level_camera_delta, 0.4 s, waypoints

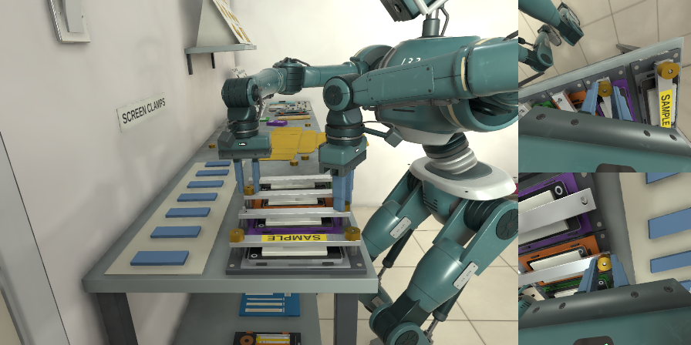R -42 289 718, 1 100 0, -99 1 13, 23. L 145 287 608, 0 100 1, -59 1 -80, 23. Base. Camera 343, -2 34 94, 100 7 0

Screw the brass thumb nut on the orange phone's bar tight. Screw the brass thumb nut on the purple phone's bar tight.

R500500500501612501490 L502500498499613501490
